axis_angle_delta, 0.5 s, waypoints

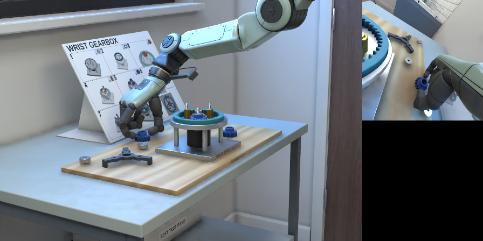R 656 143 19, 1 2 -100, 29 96 3, 24, tips 22 26 129, 22 86 131, 8 52 89, -13 48 80. Camera -422 1288 451, 62 -75 -24, -78 -63 -2

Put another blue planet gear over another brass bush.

position: 0.0 0.0 -0.1; gripper: 1.9; thumb: 0.0 0.3 -0.1; index: 0.0 -0.6 -0.1; middle: 0.0 0.0 -0.1; ring: 0.0 0.0 -0.1
